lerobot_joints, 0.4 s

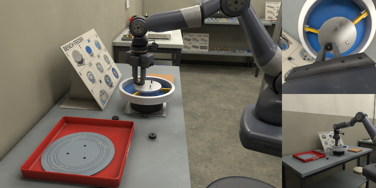R joints -19 46 55 0 79 117, 596 185 117, 0 0 -100, -99 14 0, 24. Torso joints 455. Camera 216 1001 479, 37 -83 -42, -91 -42 1
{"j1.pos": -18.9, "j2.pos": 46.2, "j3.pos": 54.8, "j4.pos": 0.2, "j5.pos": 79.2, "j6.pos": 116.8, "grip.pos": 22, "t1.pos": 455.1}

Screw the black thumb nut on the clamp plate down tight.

{"j1.pos": -18.8, "j2.pos": 46.1, "j3.pos": 54.8, "j4.pos": 0.3, "j5.pos": 79.1, "j6.pos": 165.4, "grip.pos": 0, "t1.pos": 455.2}
